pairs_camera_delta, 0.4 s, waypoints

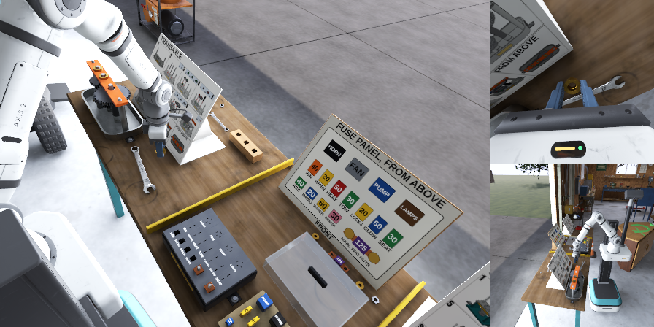R -277 -46 983, -14 69 71, 12 73 -68, 30. Base. Camera 774, 13 -69 -71

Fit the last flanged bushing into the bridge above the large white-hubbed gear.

position x=-74 y=-141 z=-23 rotation rx=+1.5 ry=-8.8 rz=-8.9 grip=-30 | base forward=+0 left=+0 turn_left=+0.0
